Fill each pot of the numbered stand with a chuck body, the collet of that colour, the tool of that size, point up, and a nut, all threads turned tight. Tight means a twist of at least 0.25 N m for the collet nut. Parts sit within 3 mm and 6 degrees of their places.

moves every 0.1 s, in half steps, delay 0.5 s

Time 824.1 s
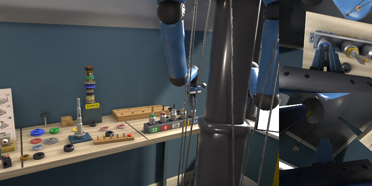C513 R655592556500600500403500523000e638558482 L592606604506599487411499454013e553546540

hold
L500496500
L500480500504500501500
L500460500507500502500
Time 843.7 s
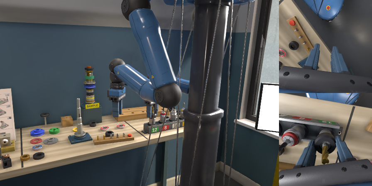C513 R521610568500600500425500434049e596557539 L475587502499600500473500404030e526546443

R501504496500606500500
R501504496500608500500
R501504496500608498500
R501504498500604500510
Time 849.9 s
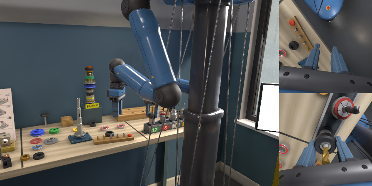C513 R521611567500600500584500445049e596557539 L475587502499600500473500404030e526546443

R504500499500610500500
R504500499500610500500
R503500497500610498500
R503502497500610498500
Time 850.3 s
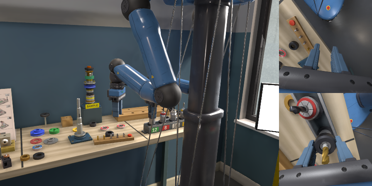C513 R521611567500600500516500401049e596557539 L475587502499600500473500404030e526546443

R503502497500608500500
R503502497500608500500
R501502498500610498500
R501502498500610498500
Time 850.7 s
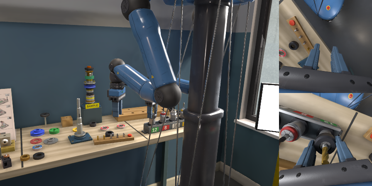C513 R521611567500600500437500422049e596557539 L475587502499600500473500404030e526546443

R501502498500610498500
R501500498500610500500
R501500496500610500500
R501500496500608498500
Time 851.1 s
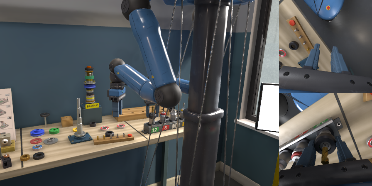C513 R521611568499600500400499494049e596557539 L475587502499600500473499404030e526545443

R500500498500606498510
R500500498500594500508
R500500498500576500500
R500500498500544500500
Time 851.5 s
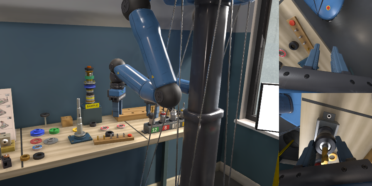C513 R521611568500600500428500570049e596557539 L475587502499600500473499404030e526546443

R500500500500516500500
R500500500
hold
hold
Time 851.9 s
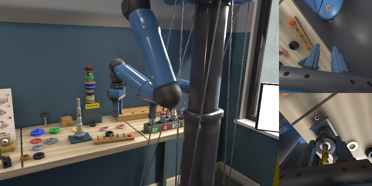C513 R521611567500600501495499600049e596557539 L475587502499600500473500404030e526546443

hold
R500500500500454500500
R500500500498408500500
R500500500498392500500
R500500500500390500500
R500500500500390500500
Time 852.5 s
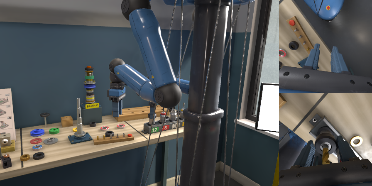C513 R521611567500600500508500600057e596557539 L475587502499600500473500404030e526546443

R500498500500390500500
R500498500500390500500
R500500500500392500500
R500500500500392500500
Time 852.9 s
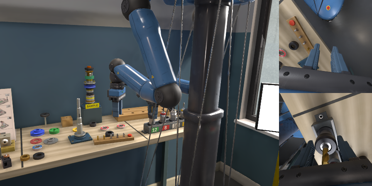C513 R521611567500600500455500589057e596557539 L475587502499600500473500404030e526546443

R500500500500390500500
R500500500500390500500
R500500500500390500500
R500500500500392500500
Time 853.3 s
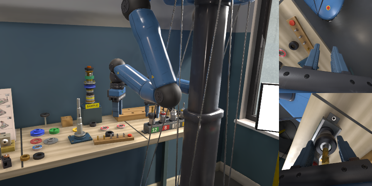C513 R521611567500600500403500526057e596557539 L475587502499600500473500404030e526546443

R500500500500392498500
R500500500500390498500
R500498500500390500500
R500498500500390500500
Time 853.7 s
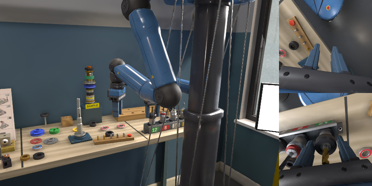C513 R521611567500600500416500446057e596557539 L475587502499600500473500404030e526546443

R500500500500390500500
R500500500500390500500
R502500500500392500500
R500500500500392500500
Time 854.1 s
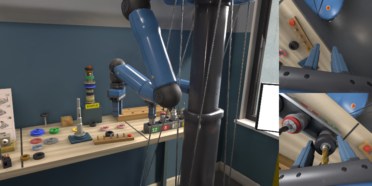C513 R521611567500600500483500401057e596557539 L475587502499600500473500404030e526546443

R500500500500390500500
R500500500500390500500
R500500500500392500500
R500498500500392500500
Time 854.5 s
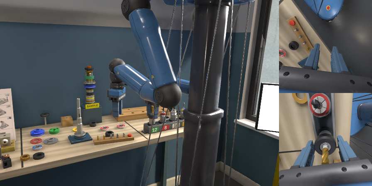C513 R521611567500600500562500421057e596557539 L475587502499600500473500404030e526546443

R500498500500394500460
R500500500500404500460
R500500500500424498460
R500500500500456498500
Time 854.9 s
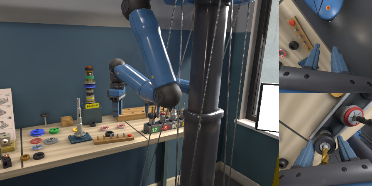C513 R521611567500600500600500493057e596557539 L475587502499600500473500404030e526546443

R500500500500484500460
R500500500500498500490
R500500500500502500490
R500500500500502500490
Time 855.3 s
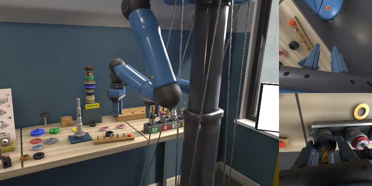C513 R521611567500600500576500565057e596557539 L475587502499600500473500404030e526546443

R500500500500500500500
hold
hold
hold
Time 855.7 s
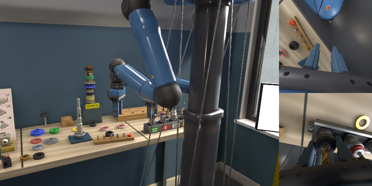C513 R521611567500600500561500579049e596557539 L475587502499600500473500404030e526546443

R500500500500546500500
R500500500500592500500
R500500500500608500500
R502500500500610500500
R502500500500610500500
R502500500500610500500
R502500500500610500500
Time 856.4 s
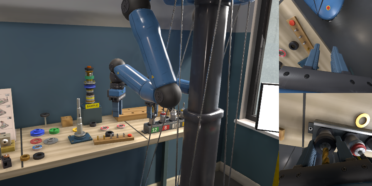C513 R521611567500600500572500570049e596557539 L475587502499600500473500404030e526546443

R502500500502610500500
R502500500502608500500
R502500500500608500500
R504500499500610500500
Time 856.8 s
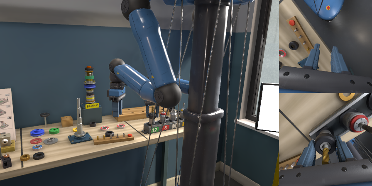C513 R521611567500600500600500494049e596557539 L475587502499600500473500404030e526546443

R504500499500610500500
R504500499500610498500
R504500499500610498500
R504500499500608498500
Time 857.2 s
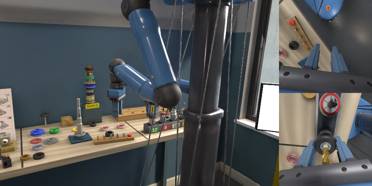C513 R521611567500600500563500422049e596557539 L475587502499600500473500404030e526546443

R504500499500608500500
R503500497500610500500
R503500497500610498500
R501500498500610498500
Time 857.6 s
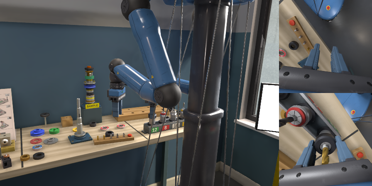C513 R521611567500600500484500401049e596557539 L475587502499600500473500404030e526546443

R501500498500610498500
R501500498500610498500
R501500498500608498500
R501500498500608498500
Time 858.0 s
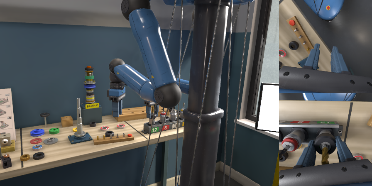C513 R521611567499600500417500445049e596557539 L475587502499600500473500404030e526546443

R501500498500610500500
R501500498500610500500
R501500498500606498510
R500500498500594498508
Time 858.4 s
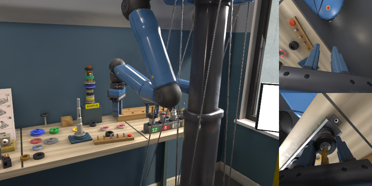C513 R521612567500600500403500525049e596557539 L475587502499600500473499404030e526546443

R500500498500578498500
R500500498500544500500
R500500498500514500500
hold
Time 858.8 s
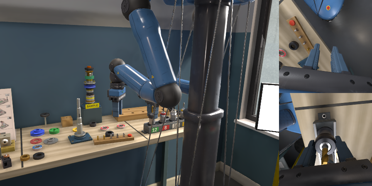C513 R521612567499600500453500588049e596557539 L475587502499600500473500404030e526546443

hold
hold
hold
R500498502500456500500
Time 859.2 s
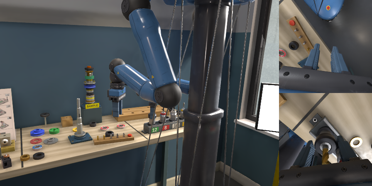C513 R521612567500600500507500600057e596557539 L475587502499600500473500404030e526546443

R500498500500410500500
R500500500500396500500
R500500500500394500500
R500500500500394500500
R500500500500394500500
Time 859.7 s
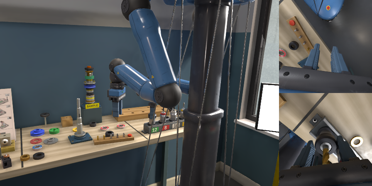C513 R521612567500600500503500600057e596557539 L475587502499600500473500404030e526546443

R500500500500394498500
R500500500500394498500
R500500500498394500500
R500500500498394500500
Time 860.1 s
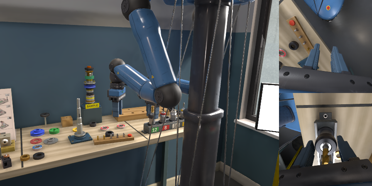C513 R521612567500600500431500573057e596557539 L475587502499600500473500404030e526546443

R500498500500394500500
R500498500500394500500
R502500500500394500500
R500500500500394500500
